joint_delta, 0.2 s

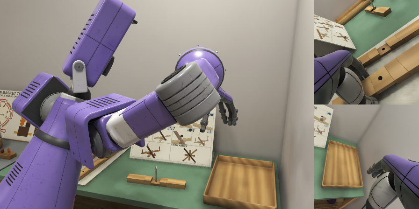R joints 30 118 19 130 100 -63 50, 404 -267 381, 0 0 -100, 100 0 0, 96, tips 15 -12 123, 21 106 124, 4 106 125, -13 107 122. L joints 66 65 -47 39 117 -79 -102, 434 538 26, -1 1 -100, -49 87 1, 39, tips 15 -18 125, 21 -73 125, 4 -71 126, -12 -71 122. Torso joints 442. Base. Camera -340 -862 699, 62 74 -26, 76 -65 0

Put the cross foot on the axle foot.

L500500500500500500500495t501494499i500505499m500503500r500504500 B500500500
